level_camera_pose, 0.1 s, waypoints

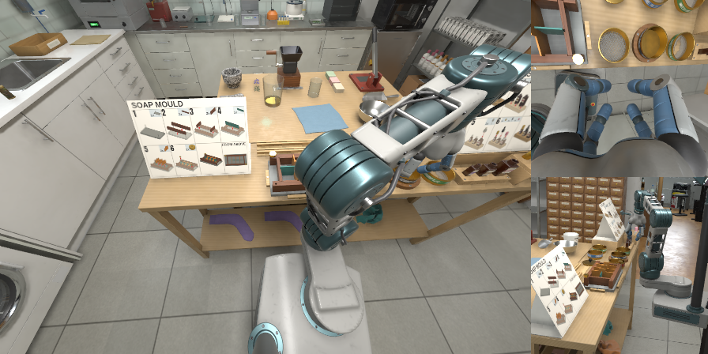R 407 378 331, 24 96 15, 75 -8 -66, 45, tips 0 -32 157, 32 0 157, 0 32 158, -32 0 157. Base. Camera 605, 0 80 60, 100 0 0
R602595333524596515575492434045t500500500i500500500m500500500r500500500 B500500500

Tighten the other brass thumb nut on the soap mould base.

R604593331525596515580488441045r499500500
